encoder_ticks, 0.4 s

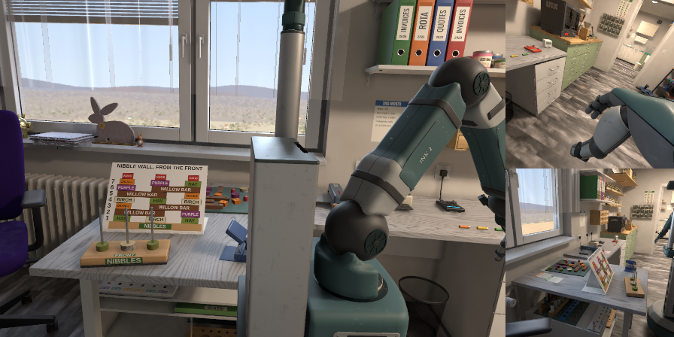R joints -20 30 114 -6 34, 600 229 925, 5 38 -92, 99 -12 0, 60, tips 15 9 125, 24 84 126, 6 84 125. Torso joints 614. Base. Camera -159 -559 1341, 3 97 -23, 100 -3 4
1821,2385,3341,1982,2438,60,15,9,125,24,84,126,6,84,125,614,0,0,2048

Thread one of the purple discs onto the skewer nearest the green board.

1820,2386,3340,1982,2438,60,15,9,125,24,84,126,6,84,125,614,69,8,2197
